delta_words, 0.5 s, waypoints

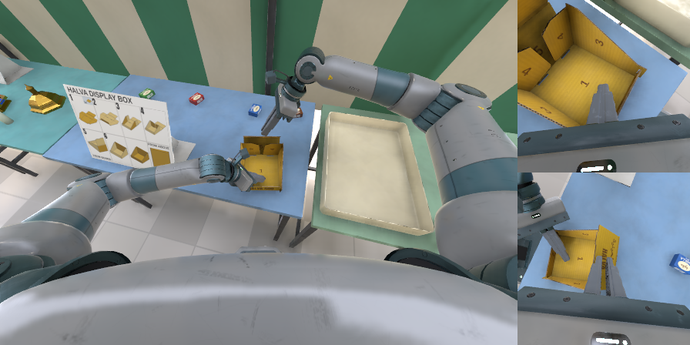R 24 481 467, -42 91 -1, 0 1 100, 9. L 11 627 339, 56 77 29, 59 -13 -80, 0. Base. Head -1 59. Camera 646, 0 86 51, 100 0 0

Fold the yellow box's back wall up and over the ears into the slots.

R left 9 down 44 away 20 tipnear 16 open 104 L left 1 down 11 away 1 tipnear 1 tipleft 1 open 1 B500500500
